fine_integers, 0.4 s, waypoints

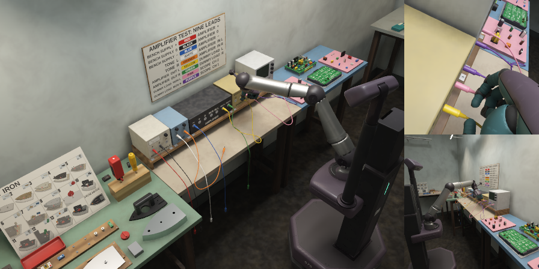R 659 93 923, 28 7 -96, 0 -100 -7, 8, tips 17 31 106, 18 64 108, 6 43 74, -10 41 66, -21 39 59. Base. Camera -496 1310 2113, 60 -46 -65, -65 -76 -6
65929,9297,92278,-30402,150,-4309,785,1713,3079,10595,1780,6406,10825,628,4323,7394,-976,4061,6553,-2110,3927,5920,0,0,0

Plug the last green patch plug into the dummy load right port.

61366,9900,95196,-25927,467,-2224,806,1713,3005,10635,1731,6416,10775,627,4327,7436,-978,4062,6531,-2079,3934,5944,17,16,4
